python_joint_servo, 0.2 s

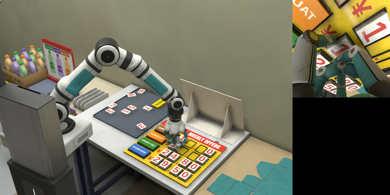R joints 51 39 100 -3 43 51, 392 -432 31, -4 -1 -100, -17 -98 1, 46, tips 0 -31 147, -14 4 117, 18 25 147, -19 27 147, 20 7 91. Torso joints 666. Base. Camera -870 -1069 1173, 72 45 -52, 51 -86 -4
arm.servo_j([0.898, 0.685, 1.737, -0.057, 0.742, 0.892])
arm.gripper.move(0.046)
arm.move_thumb(0.000, -0.031, 0.147)
arm.move_index(-0.014, 0.004, 0.117)
arm.move_middle(0.018, 0.025, 0.147)
arm.move_ring(-0.019, 0.027, 0.147)
arm.move_little(0.020, 0.007, 0.091)
torso.move(0.666)
base.move(0.000, 0.000, 0.000)

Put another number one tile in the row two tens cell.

arm.servo_j([0.898, 0.687, 1.736, -0.057, 0.743, 0.891])
arm.gripper.move(0.045)
arm.move_thumb(0.000, -0.031, 0.146)
arm.move_index(-0.017, 0.006, 0.113)
arm.move_middle(0.018, 0.024, 0.146)
arm.move_ring(-0.019, 0.026, 0.147)
arm.move_little(0.020, 0.007, 0.093)
